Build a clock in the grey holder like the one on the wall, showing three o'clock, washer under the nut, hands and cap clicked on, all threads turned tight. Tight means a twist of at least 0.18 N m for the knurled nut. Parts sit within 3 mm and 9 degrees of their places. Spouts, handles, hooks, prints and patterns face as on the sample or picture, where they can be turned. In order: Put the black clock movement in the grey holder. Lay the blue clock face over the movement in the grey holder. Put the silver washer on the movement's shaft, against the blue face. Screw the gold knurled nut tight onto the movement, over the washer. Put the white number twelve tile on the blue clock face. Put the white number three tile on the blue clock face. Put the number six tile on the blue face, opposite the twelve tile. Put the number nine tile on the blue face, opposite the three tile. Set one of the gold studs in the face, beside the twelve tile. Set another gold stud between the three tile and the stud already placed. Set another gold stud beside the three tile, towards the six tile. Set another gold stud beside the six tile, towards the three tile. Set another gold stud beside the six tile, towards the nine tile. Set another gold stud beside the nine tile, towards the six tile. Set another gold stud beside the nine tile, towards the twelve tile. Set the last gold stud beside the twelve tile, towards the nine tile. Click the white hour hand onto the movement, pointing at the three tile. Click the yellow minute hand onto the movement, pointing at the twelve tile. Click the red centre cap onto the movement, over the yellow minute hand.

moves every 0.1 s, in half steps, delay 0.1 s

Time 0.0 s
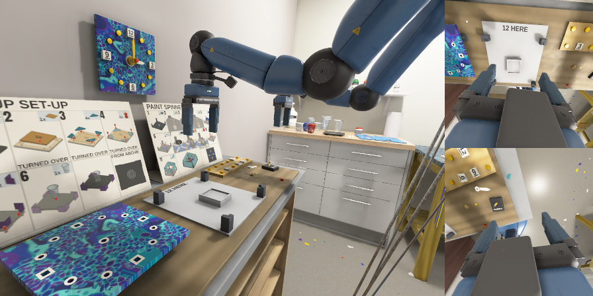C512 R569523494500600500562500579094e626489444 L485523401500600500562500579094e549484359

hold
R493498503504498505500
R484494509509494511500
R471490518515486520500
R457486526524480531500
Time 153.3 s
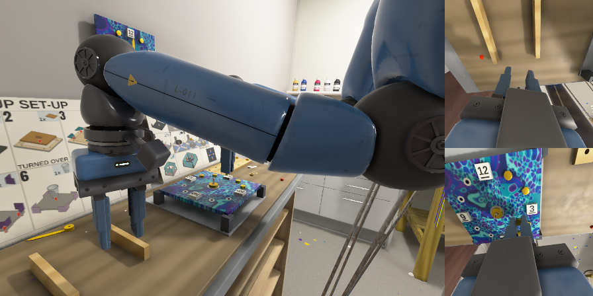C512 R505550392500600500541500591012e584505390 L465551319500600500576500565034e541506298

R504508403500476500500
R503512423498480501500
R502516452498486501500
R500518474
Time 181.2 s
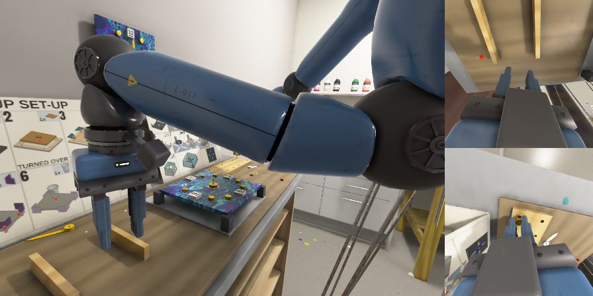C512 R520560503500600500599500487013e565484439 L465551319500600500576500565034e541506298

R474474431500486500500
R464478407500480500500
R458482392500478500500
R456484386500476500500
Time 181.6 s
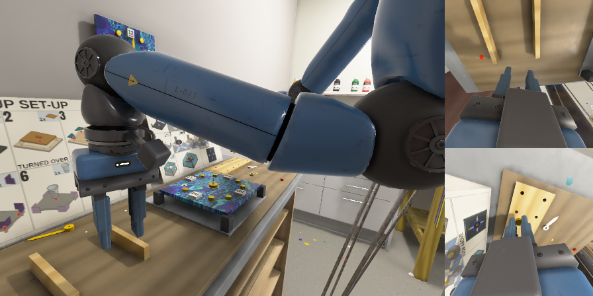C512 R514555487500600500600500498013e567492425 L465551319500600500576500565034e541506298

R455488384500474500500
R456490386498474501500
R456492386497474499500
R456492386497476499500
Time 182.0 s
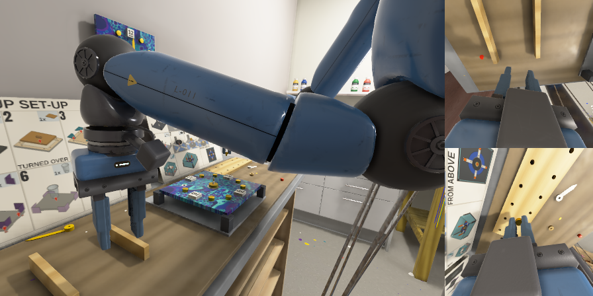C512 R504552462500600501598500517013e568497412 L465551319500600500576500565034e541506298

R453492385500476500500
R453492385500474500500
R455496384498474501500
R456496386498476501500
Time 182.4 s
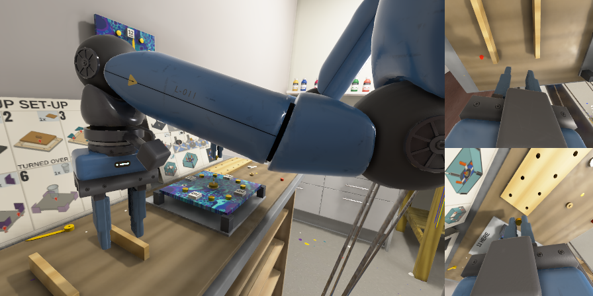C512 R493550436500600501593499536013e566499403 L465551319500600500576500565034e541506298

R456496386498476501500
R456498386498474501500
R456502386500474500500
R456504391500476500500
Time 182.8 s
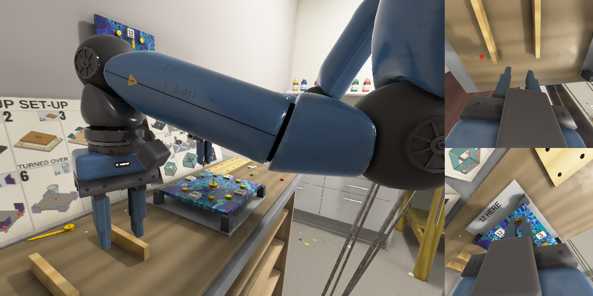C512 R484550411500600500585500553013e561497396 L465551319500600500576500565034e541506298

R461506404498478501500
R471510423498482501500
R480514452498488501500
R490516476
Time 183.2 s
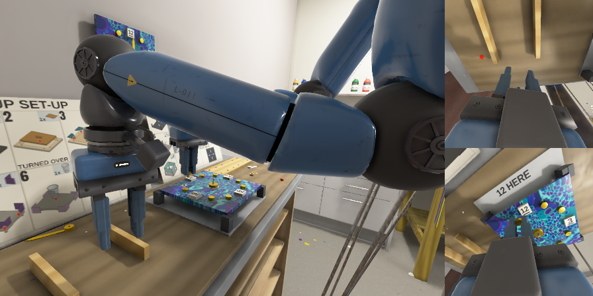C512 R476552391500600500575499566013e555495390 L465551319500600500576500565034e541506298

R496514491
R499508498
R500502500
R500500500
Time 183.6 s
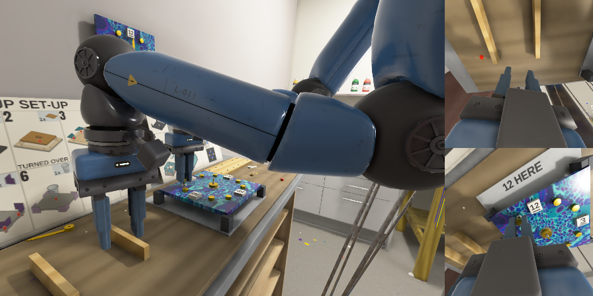C512 R475555389500600500575500566013e555494390 L465551319500600500576500565034e541506298

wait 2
R501500502
R501502502
R501508502
R502512499
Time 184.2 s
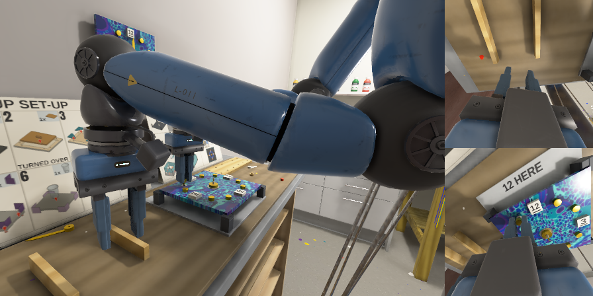C512 R475556389500600500575500566013e555494390 L465551319500600500576500565034e541506298

R502514499
R500516500
R500518500
R500520500
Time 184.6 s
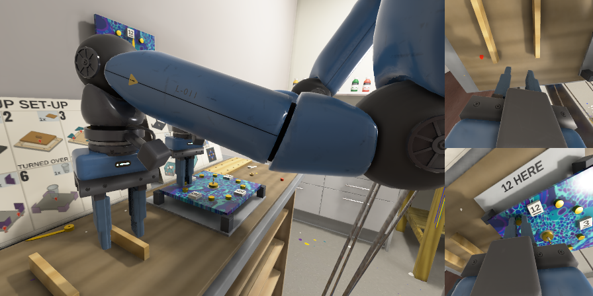C512 R475558389500600500575500566013e555494390 L465551319500600500576500565034e541506298

R500520500
R500526500
R500526500500500500500
hold
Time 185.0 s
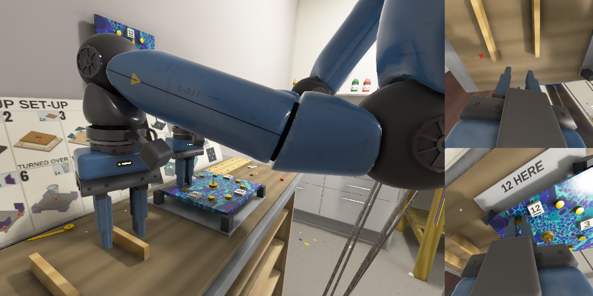C512 R475558389500600500575500566013e554494390 L466550319500600500576500565034e541506298

hold
R500514500
R500502500500500500510
R502500499
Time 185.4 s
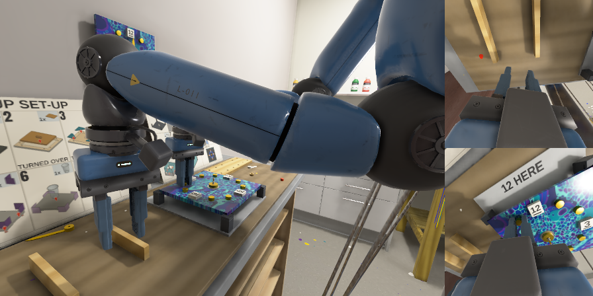C512 R475558389500600500575500566013e555494390 L465551319500600500576500565034e541506298

hold
hold
R500500500
hold
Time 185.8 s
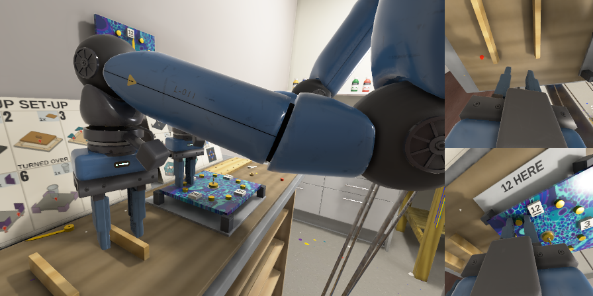C512 R475558389500600500575500566023e555495390 L465551319500600500576500565034e541506298

R500496500
R502486504
R506474509
R520470529500502500500
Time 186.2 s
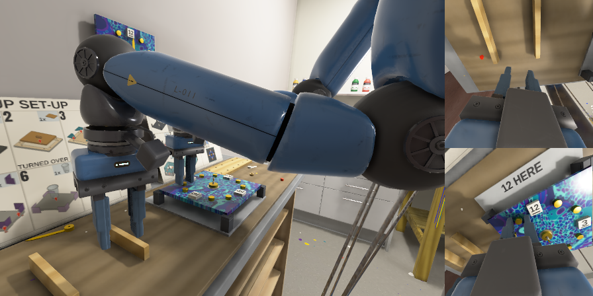C512 R476555390500600500575500566023e556495390 L465551319500600500576500565034e541506298

R535474550
R549484573499504498500
R559490586499506498500
R561496592500506500500
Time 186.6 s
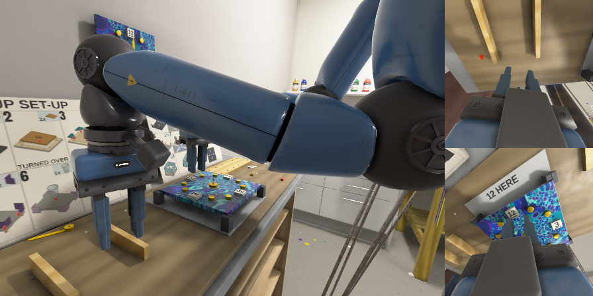C512 R486551405500600500577500564023e565499395 L465551319500600500576500565034e541506298

R562502594500504500507
R564506593502504499500
R563508591502506499500
R561510592502506499500
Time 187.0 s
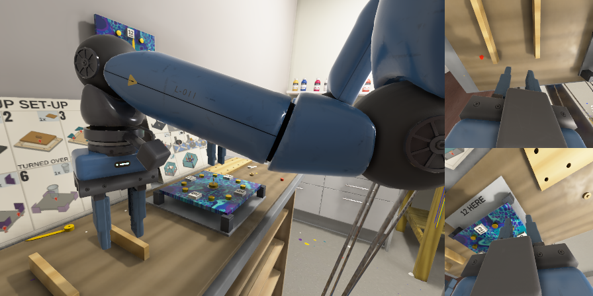C512 R500552425500600500579501561030e575502399 L465551319500600500576500565034e541506298

R562510594502504499500
R562512594500504500500
R562514594500506500500
R561518592502506499500
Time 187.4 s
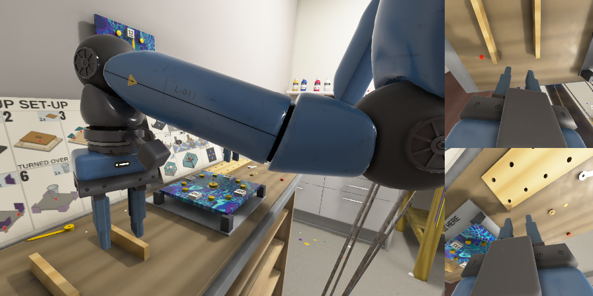C512 R513554446499600499582501558030e580503403 L465551319500600500576500565034e541506298

R561518592502506499500
R560520590
R556522585502504499500
R547524574502504499500
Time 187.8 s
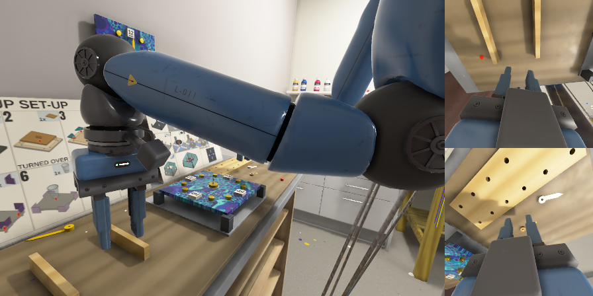C512 R527559466499600500584501555030e582502408 L465551319500600500576500565034e541506298

R537524559502504499500
R523526536
R510522515
R503512503
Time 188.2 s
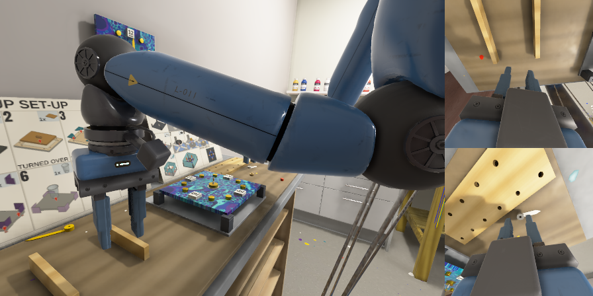C512 R533564474499600500584500553030e582502412 L465551319500600500576500565034e541506298

hold
R500500500
hold
hold
hold
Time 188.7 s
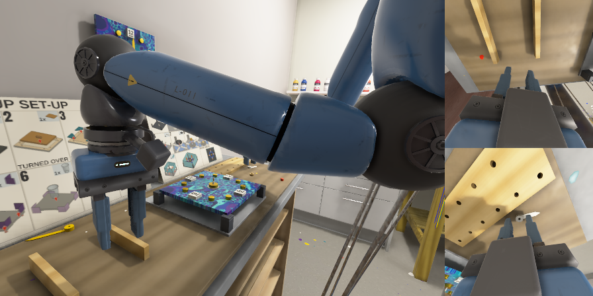C512 R533565475500600500584500553030e582502412 L465551319500600500576500565034e541506298

R500508500
R500516500
R500518500
R500516500
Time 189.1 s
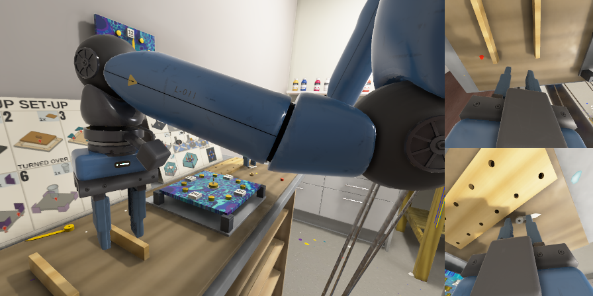C512 R533568475500600500585500553030e582502412 L465551319500600500576500565034e541506298

hold
hold
R500500500500500500470
hold
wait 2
